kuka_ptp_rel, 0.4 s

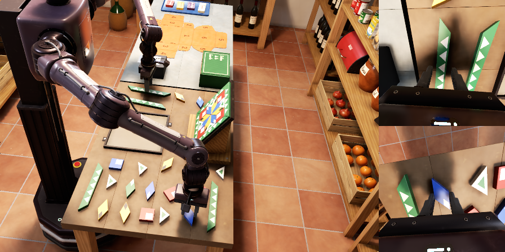R joints 88 46 -125 51 -59 21 20, 551 -479 21, -1 0 -100, -99 16 1, 33. L joints 95 55 -124 123 -62 -14 -37, 344 221 43, 0 0 -100, -20 -98 0, 43. Torso joints 754. Base. Camera 475 -1185 1073, 5 74 -67, 100 0 7

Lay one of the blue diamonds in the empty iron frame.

R: PTP_REL {A1 7.15, A2 6.83, A3 0.97, A4 15.65, A5 -3.80, A6 -6.58, A7 -1.59}
R: GRIP(27.3)
